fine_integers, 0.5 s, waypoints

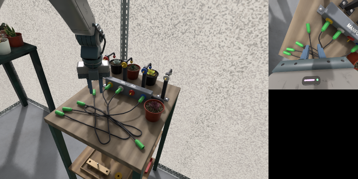R 613 32 71, 2 0 -100, 40 -92 1, 28. Camera 136 -206 477, 78 14 -61, 22 -97 6
61277,3201,7116,30693,6348,268,2778

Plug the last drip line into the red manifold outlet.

52367,12789,7789,25363,18433,34,2778
